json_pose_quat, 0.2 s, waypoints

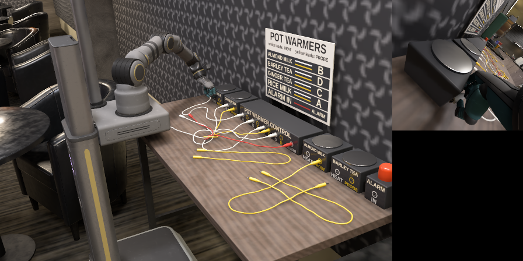R 515 243 845, 15 1 -99, 8 -100 0, 0, tips 3 31 88, 16 44 91, 5 37 53. Base. Camera -294 -1512 1513, 34 85 -40, 91 -40 -7
{"arm": {"position": [0.515, 0.243, 0.845], "rotation": [0.003, -0.996, -0.042, -0.075], "gripper": 0.000, "thumb": [0.003, 0.031, 0.088], "index": [0.016, 0.044, 0.091], "middle": [0.005, 0.037, 0.053]}, "base": [0.000, 0.000, 0.000]}

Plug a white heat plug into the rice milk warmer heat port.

{"arm": {"position": [0.518, 0.242, 0.846], "rotation": [0.003, -0.996, -0.041, -0.074], "thumb": [0.018, 0.046, 0.078], "index": [0.019, 0.032, 0.083], "middle": [0.005, 0.038, 0.053]}}
